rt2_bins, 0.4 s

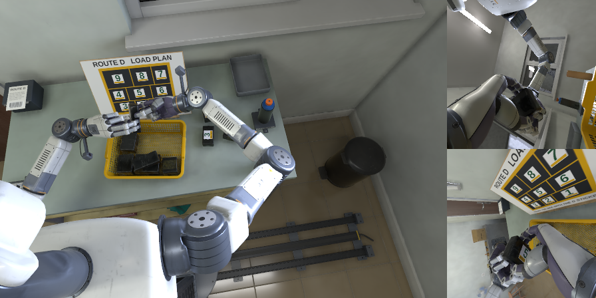R 515 -37 255, -37 92 11, 61 33 -72, 53, tips 15 14 124, 24 82 125, 6 82 125, -10 40 62, -21 40 56. L 487 -20 242, 33 -91 -26, 60 41 -69, 53, tips 15 -11 124, 24 -79 125, 6 -79 125, -10 -43 56, -22 -42 50. Base. Camera 46 -255 1052, 35 -6 -93, -15 -99 1

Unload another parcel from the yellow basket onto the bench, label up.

0 128 128 131 128 128 128 154 128 128 128 128 128 128 128 128 128 128 129 126 127 128 126 128 128 131 128 128 128 101 127 152 131 129 115 130 128 114 131 128 128 128 128 128 128 128 128 128
